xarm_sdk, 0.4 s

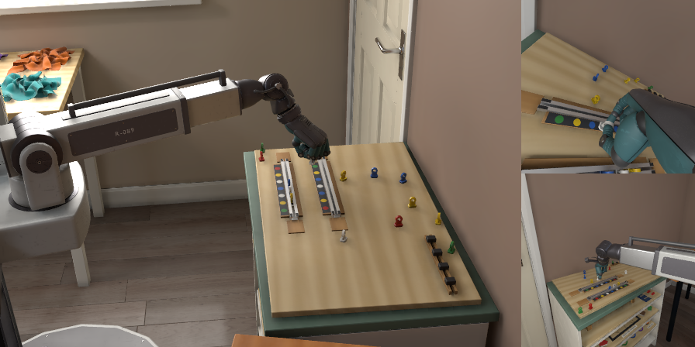R 731 17 860, -4 4 -100, 78 -62 -6, 0, tips 18 41 104, 20 54 103, 7 32 71, -8 28 64, -17 31 56. Base. Camera 150 -1560 1793, 23 84 -50, 96 -29 -3
arm.set_servo_cartesian([730.6, 17.4, 860.2, -176.6, -0.2, 51.4])
arm.set_gripper_position(0)
arm.move_thumb(18.0, 40.9, 103.6)
arm.move_index(19.7, 54.3, 102.7)
arm.move_middle(6.7, 32.4, 70.5)
arm.move_ring(-7.9, 28.3, 64.4)
arm.move_little(-16.7, 31.3, 56.3)
base.move(0.0, 0.0, 0.0)

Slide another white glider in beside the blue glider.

arm.set_servo_cartesian([709.5, 116.5, 855.1, -175.9, -0.3, 65.3])
arm.set_gripper_position(5)
arm.move_thumb(22.9, 68.0, 76.9)
arm.move_index(26.7, 29.1, 75.1)
arm.move_middle(6.7, 32.2, 70.8)
arm.move_ring(-8.1, 28.3, 63.3)
arm.move_little(-16.5, 30.8, 57.7)
